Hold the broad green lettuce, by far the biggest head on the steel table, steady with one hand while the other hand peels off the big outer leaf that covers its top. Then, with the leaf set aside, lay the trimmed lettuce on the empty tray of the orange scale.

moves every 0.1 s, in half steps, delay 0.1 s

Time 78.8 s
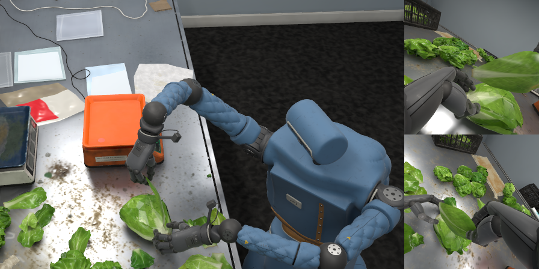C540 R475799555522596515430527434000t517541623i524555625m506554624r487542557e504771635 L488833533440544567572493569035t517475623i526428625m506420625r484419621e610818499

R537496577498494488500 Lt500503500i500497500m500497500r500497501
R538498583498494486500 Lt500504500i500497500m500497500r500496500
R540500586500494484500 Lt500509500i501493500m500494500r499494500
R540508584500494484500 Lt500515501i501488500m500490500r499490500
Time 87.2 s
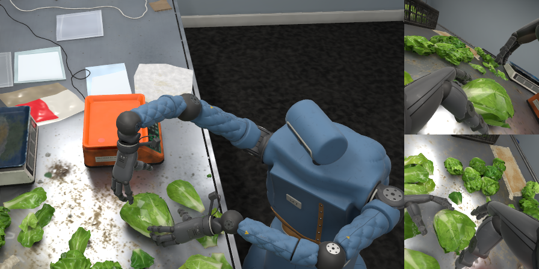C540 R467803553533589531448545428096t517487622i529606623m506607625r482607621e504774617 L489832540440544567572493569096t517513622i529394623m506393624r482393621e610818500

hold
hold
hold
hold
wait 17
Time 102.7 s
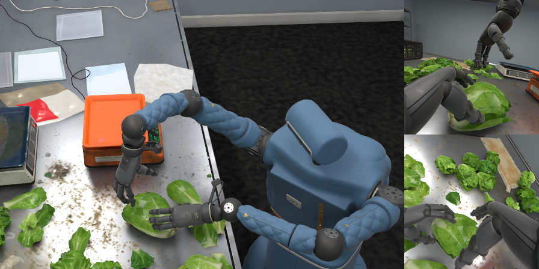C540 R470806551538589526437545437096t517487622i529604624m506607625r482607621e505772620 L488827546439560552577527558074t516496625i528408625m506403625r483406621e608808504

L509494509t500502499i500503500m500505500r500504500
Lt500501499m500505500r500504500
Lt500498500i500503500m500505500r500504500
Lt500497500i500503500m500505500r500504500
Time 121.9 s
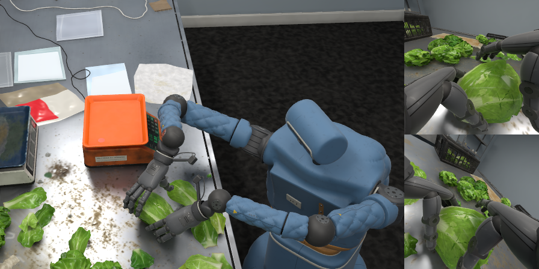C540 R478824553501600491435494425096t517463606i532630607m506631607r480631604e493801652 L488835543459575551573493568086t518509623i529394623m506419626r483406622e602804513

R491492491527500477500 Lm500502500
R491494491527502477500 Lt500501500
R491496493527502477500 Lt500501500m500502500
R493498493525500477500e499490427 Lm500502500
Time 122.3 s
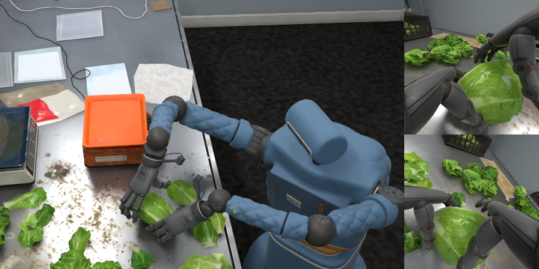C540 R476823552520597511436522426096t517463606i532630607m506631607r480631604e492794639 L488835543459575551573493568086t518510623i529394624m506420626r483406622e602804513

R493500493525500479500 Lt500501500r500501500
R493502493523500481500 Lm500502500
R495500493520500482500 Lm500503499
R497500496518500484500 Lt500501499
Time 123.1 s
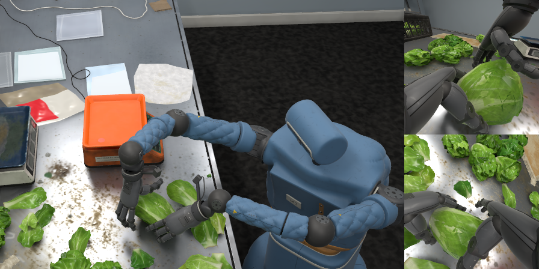C540 R474824550545581538447559439096t517463606i532630607m506631607r480631604e494791616 L488835543459575551573493568086t518512622i529395624m506423626r483407622e602804513

Lt501492502
R504498502498500502500t500502501i500496503m500497502r500497503 Lt501492502
R505502507491498507500t500505503i499494505m500495504r501495505 Lt501492502
R508508513486498512500t500505503m500496504
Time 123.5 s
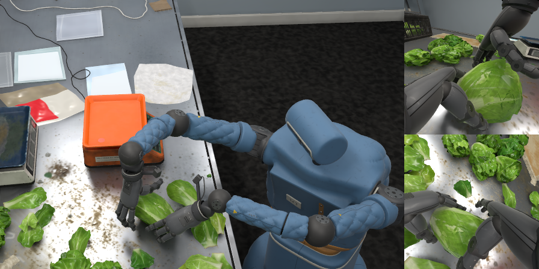C540 R474824550545581538447558439096t517463606i532629607m506630608r480630604e494791616 L488835543459575551573493568083t518508623i529394624m506421626r483407622e602804513

R512512518484498514500t500504505i499495504m500496504r501495504 Lt500495501
R514514516487498510500t500504505i499495504m500496504r501495504
R514514514491500507500t500505505i499495504m500495504r501495504
R515512510t500505503i499495504m500495504r501495504
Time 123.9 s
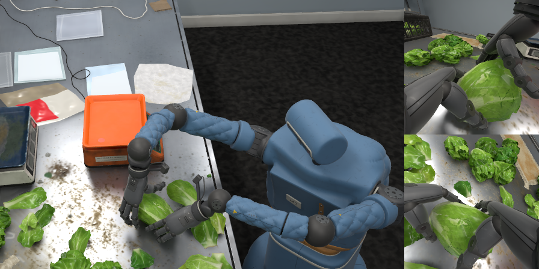C540 R475827553537588530443547432096t517470613i531622613m506625613r480623610e492793628 L488835543459575551573493568082t519506624i529394623m506421626r483407622e602804513

R509506505500500500500i499495504m500495504r501495504
Ri499494504m500495504r501495504
Ri499493504m500494504r500499500
Rt500501500i500498500m500494503
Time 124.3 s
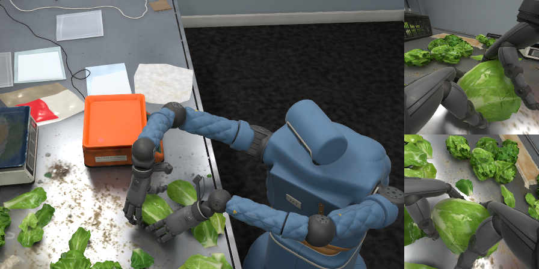C540 R476829554536589529443545432096t517475616i530616618m506618618r481617616e492794631 L488835543459575551573493568082t519506624i529394623m506421626r483407622e602804513

R504498502t499503500m500494503 Lt500499500
Rt499504502i500501499m500495503 Lt500500499
Rt500505503i500503499m500495503r500501500 Lt500501500
Rt500505503m500495502 Lt500498500
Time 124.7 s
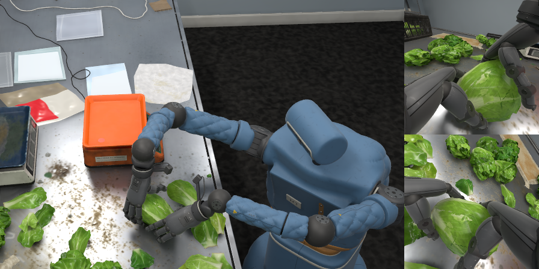C540 R476829554536589529443545432096t517479617i530613618m506611623r481618614e492794631 L488835543459575551573493568082t518507623i529394624m506421626r483407622e602804513

Rt500501500m500494501 Lt500495501
Rt500498498m500495500
Rt500501501m500495500
Rt500504502m500495500
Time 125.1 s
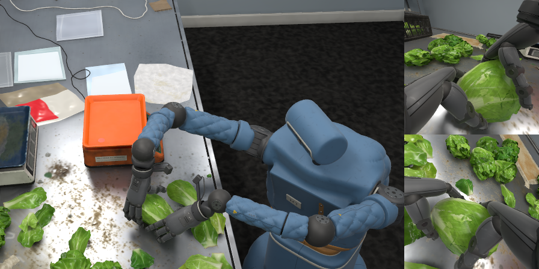C540 R476829554536589529443545432096t517482619i530616618m506604624r481618614e492794631 L488835543459575551573493568082t518507623i529394624m506422626r483407622e602804513

Rt500505503m500500501
Rt500507503
Rm500501500
Rt500505502m500501500
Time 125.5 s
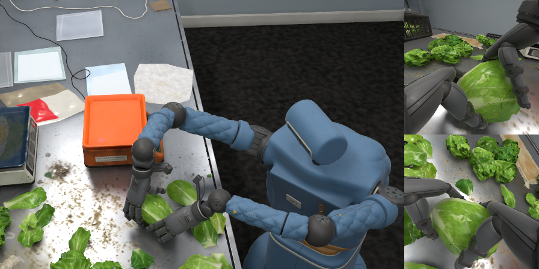C540 R476829554536589529443545432096t517486621i530616618m506603625r481618614e492794631 L488835543459575551573493568082t518507623i529394624m506422626r483407622e602804513

hold
Rm500501500
Rt500505501
Rt500502501
Rt500499500
hold
Rt500504501i500497501m500499500r500499501
Rt500515503i500492503m500496500r500497501
Rt500524503i499488504m500493500r500496502 Lt500499501
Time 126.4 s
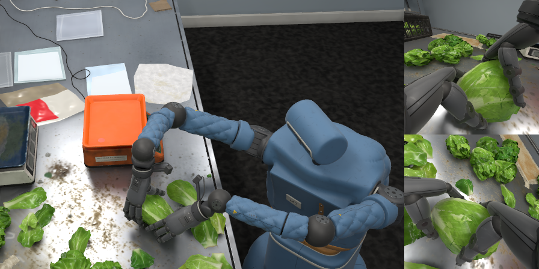C540 R476829554536589529443545432096t517492624i530615618m506604625r481618615e492794631 L488835543459575551573493568082t518506623i529394624m506422626r483407622e602804513

Rt500523502i499489504m500493501r500496502 L506496499t500499500i500499500m500501500
Rt501521502i500490504m500492501 L509496495t500501500m500499500r500499500
Ri500491503r500498501 L520492486m500498500r500498500
Ri500491503r500498501 L531486480t500503500m500497500r500497500
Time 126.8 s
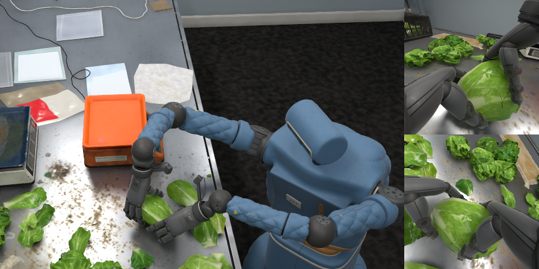C540 R476829554536589529443545432089t516500625i529609620m506601625r481614617e492794631 L489835542459575551573493568083t518507623i529394623m506421626r483406622e602804512

Ri500492503r500498501 L542476469t500503500m500497500r500497500
L551466462t500505499m500494499r499494500
R502494502 L554450458t500505498m500484498r499491499e548476458
R504490500 L554440458m500481499r499492499
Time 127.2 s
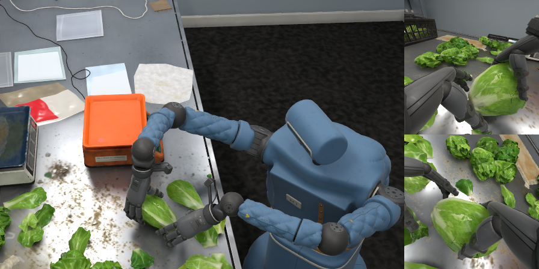C540 R476829554536589529443546432087t517501625i529609621m506600625r482612618e492794631 L498829534458575551573493568090t518511622i529393623m506415626r483401623e609802504

R504482500t501518501i500492503r500499501 L549438464t499501500m500481499
R504478500t501518500i500491503m500494501 L544444467r500497499
R502472500 L538450470
R504466500i500491503m500492501r500497501 L535454474
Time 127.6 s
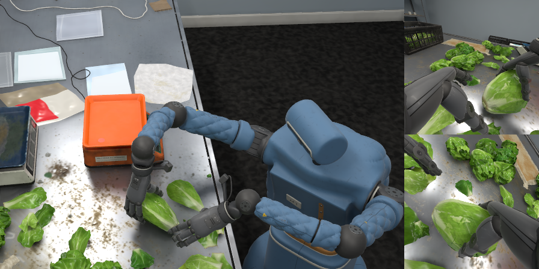C540 R476827554536589529443546432084t517504626i529608621m506600625r482611619e492793630 L507817526459575551573493568096t517513622i529393623m506393625r482394621e619796497

R504462500 L531460478
R504462500 L524468483
R502464500 L515480492
R502468500
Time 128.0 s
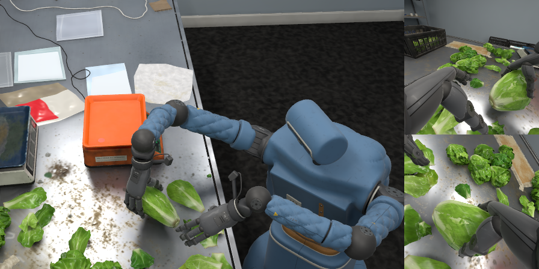C540 R477820554536589529443546432083t517504625i529607622m506600625r482608620e493790629 L513810522459575551573493568096t517513622i529393623m506393624r482393621e624793494

R502480500
L502498500
hold
Ri500493502m500492500
R504492502
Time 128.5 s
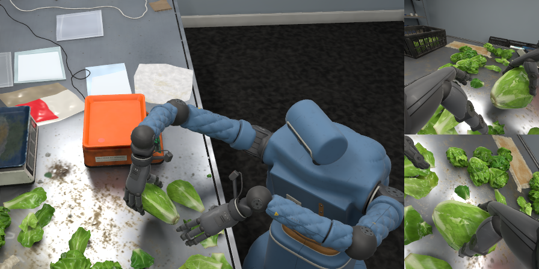C540 R476817554536589529443545432083t517505625i529607622m506600625r482608620e494788628 L513810522459575551573493568096t517513622i529393623m506393624r482393621e625793493

R501474510
R498454520
R494434530e507486493
R491422537i501494502e511478491
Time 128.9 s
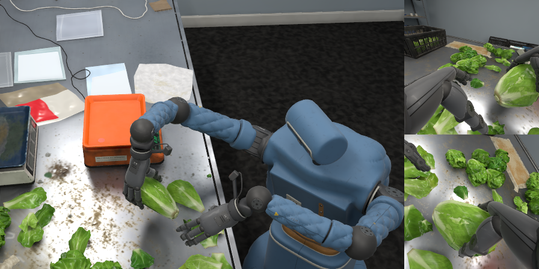C540 R476811557536589529443545432082t517505625i529607622m506600625r482608620e495787628 L513810522459575551573493568096t517513622i529393623m506393624r482393621e625793493

R491412543i501494502e521464495
R490410551500502500500i501494502e529452498
R484420565500508500500i501494502m499491501e527456509 Le498498502
R478436578502512500500i501494502m499491501e524464519
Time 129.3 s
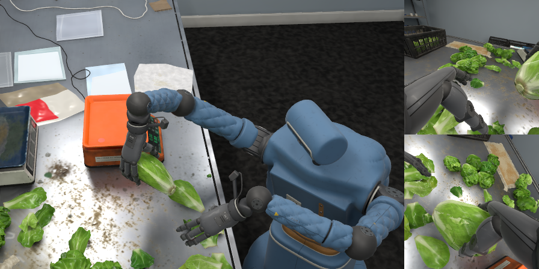C540 R472793567536589528442545432083t517505625i529607622m506600625r482608620e499779629 L513810522459575551573493568096t517513622i529393623m506393624r482393621e625793493

R475458590502518498500i501494502m499491501e520472535
R472476595502522498500i501494502m499491500e518480547
R472486599502524498500i501494502m499491500e518486551
R472490599502524498500i501494502m499491500e518490547
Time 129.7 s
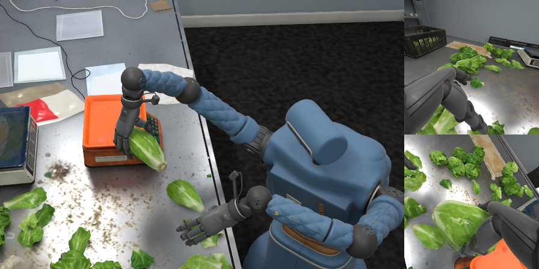C540 R466786587541588524433547442083t517505625i529608621m506600625r482608620e504773639 L513810522459575551573493568096t517513622i529393623m506393624r482393621e625792494

R472492599502524498500i501494502m499491501e517492540
R472492599502524498500i501494502m499491501e516494534
R472490599502524500500i501494502m499491501e515494528
R474490599502524500500i501494502m499491500e514494520
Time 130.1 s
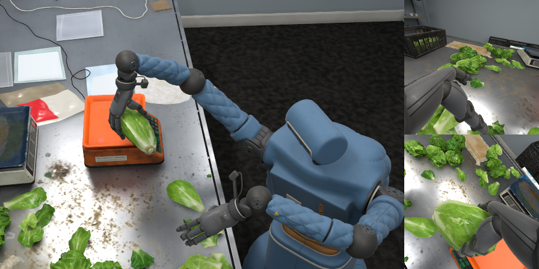C540 R459785608547587516425549456083t517505625i529608621m506600625r482608620e507771650 L513810522459575551573493568096t517513622i529393623m506393624r482393621e625792494

R474492599504526499500i501494502m499491500e507500511
R474492599504526499500i501494502m499491500e498502504
R474492598502524498500i501494502m499491501e495502491
R474494594502522498500i501494502m499491501e493498475
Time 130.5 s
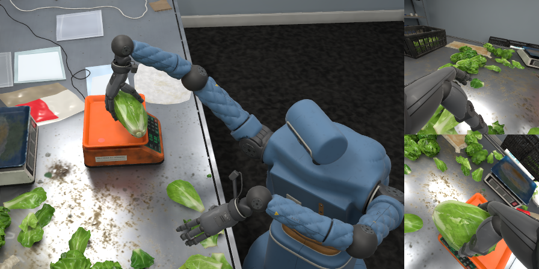C540 R453784630550586508418550472083t517505625i529608621m506600625r482608620e510771655 L513810522459575551573493568096t517513622i529393623m506393624r482393621e625792494

R478502582504518499500i501494502m499491501e487506472
R483512570504516500500i501495502m499491501e486512486
R488532551502510500500i501495502m499491500e494520519
R494544532i501494502m499491500e503524545
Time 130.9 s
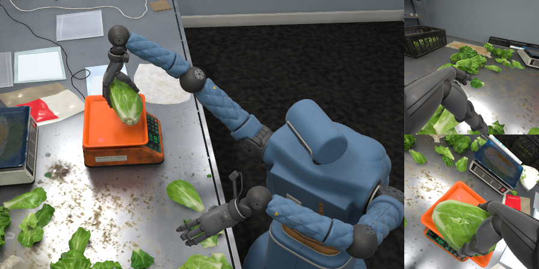C540 R448787647552586502416551484083t517505625i529608621m506600626r482608620e508772653 L513810522459575551573493568096t517513622i529393623m506393624r482393621e625792494

R500546520500500500500i501494502m499491500e504526549
R501540512i501494502m499491501
R501530506i501494502m499491501
R504522500i501494502m499491501
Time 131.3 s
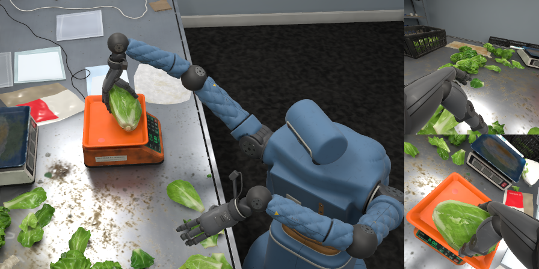C540 R446797651552585502416552485083t517505625i529608621m506600625r482608620e509777664 L513810522459575551573493568096t517513622i529393623m506393624r482393621e625792494

R504512499i501495501m499491500
Rt502517500i502495501m499491500
Ri502496501m499492500
Ri502497501m499492500
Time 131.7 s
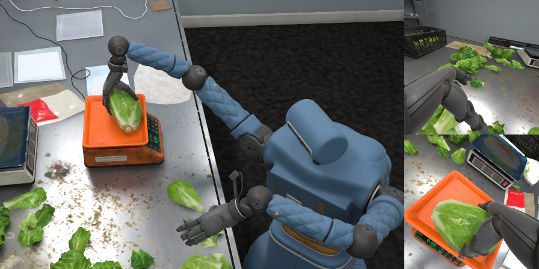C540 R446799651552586502416551485084t516503625i529607621m506599625r482608620e509779667 L513810522459575551573493568096t517513622i529393623m506393624r482393621e625792494

Ri502497502m499492501
R504500500t503518501i502496502m499492501
R508498501i502496502m499492501
R514496504i502495501m499492500
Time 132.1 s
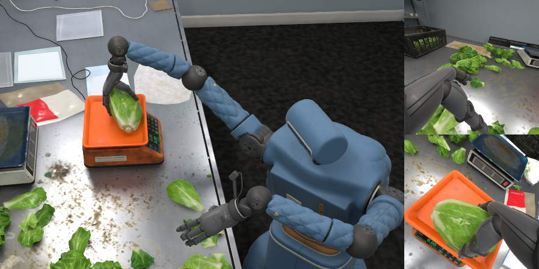C540 R446799651552585502416552485085t517503625i529609621m506599626r482608620e509779667 L513810522459575551573493568096t517513622i529393623m506393624r482393621e625792494

R520498504t502518500i502495501m499492500
R520498502t501518500i502494502m499491500e512502516
R514500502i502495502m499491501e507496507
Rt500517500i502495502m499490501
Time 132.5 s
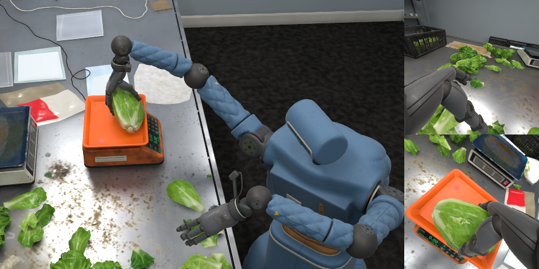C540 R449799651552586502415551485084t518504625i529609621m506600625r482608620e512779670 L513810522459575551573493568096t517513622i529393623m506393624r482393621e625792494

Rt500516500i502494502m499490501
Ri502494502m499490501
Rt500512501i501496502m499493501
Rt500504500i501499500m500498500
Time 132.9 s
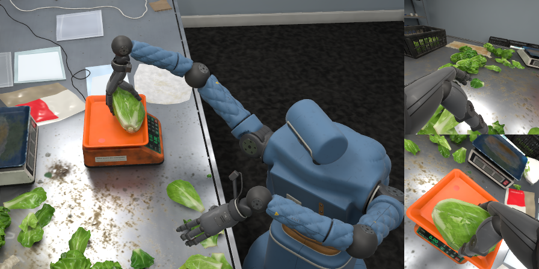C540 R449799651552586502415551485084t518504625i529609621m506600625r482608620e512779671 L513810522459575551573493568096t517513622i529393623m506393624r482393621e625792494

R502500500t500499500i500501500m500501500r500501500
R496500500i500501499m500501500r500502499
R492500499t500500501i500502499m500502500r500503498
R488498499t500500501i500502498m500502500r500503498
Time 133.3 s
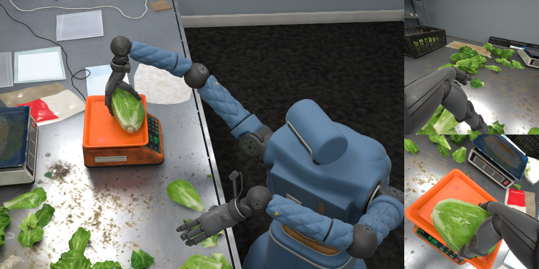C540 R448799651552585502416552485090t518500625i530611620m506602625r482609619e511778670 L513810522459575551573493568096t517513622i529393623m506393624r482393621e625792494

R484498496t500495499i501506496m500507498r499506496
R480500496t499481492i501513491m500514494r499510494
R480502496t499469487i502516489m500521488r499513491
R482502496t499477490i501512491m500517488
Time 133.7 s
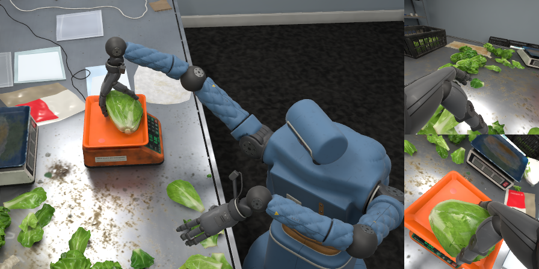C540 R444800650552585502416552485096t517487621i531621613m506614621r481618613e508778664 L513810522459575551573493568096t517513622i529393623m506393624r482393621e625792494

R484502496t500490495i501505496m500511490r499506496
R486502498i500501500m500502497
R486502498i500498502m500497502r500500501
R486500496i500496503m500495504r500498502
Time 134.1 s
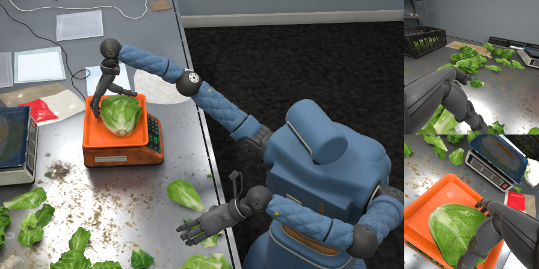C540 R439801650552585502416552485096t517471614i532629608m506627611r480627608e505778657 L513810522459575551573493568096t517513622i529393623m506393624r482393621e625792494

R488500497i499495504m500496504r500496503
R492500497500500502500i499495504r500496503
R496498498500500504500i499496503
R498496498499500506500
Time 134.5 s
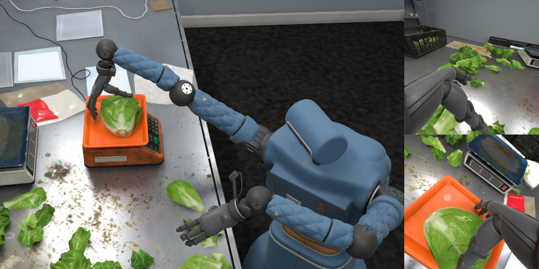C540 R436802649551586502415551485096t517471614i531623612m506623615r480622611e499781646 L513810522459575551573493568096t517513622i529393623m506393624r482393621e625792494

R498494498499500506500i500499501
R498492500499500506500
R498488500499500508500e503496504
R500480500499500510500e507490507
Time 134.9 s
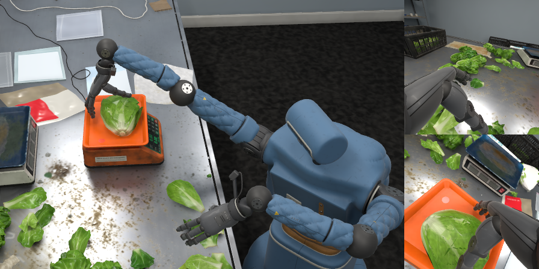C540 R434801648547588501413547484096t517471614i531621614m506622615r480622612e500781646 L513810522459575551573493568096t517513622i529393623m506393624r482393621e625792494

R506470501497500510500
R508456499496500514500
R510444499496500518500
R518432504498500518500
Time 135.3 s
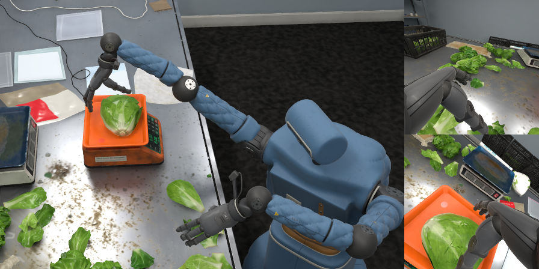C540 R434794648539592499409539483096t517471614i531621614m506622615r480622612e502778648 L513810522459575551573493568096t517513622i529393623m506393624r482393621e625792494

R524426505498502518500
R532422504496500518500
R539424507496500518500
R547432508496500518500
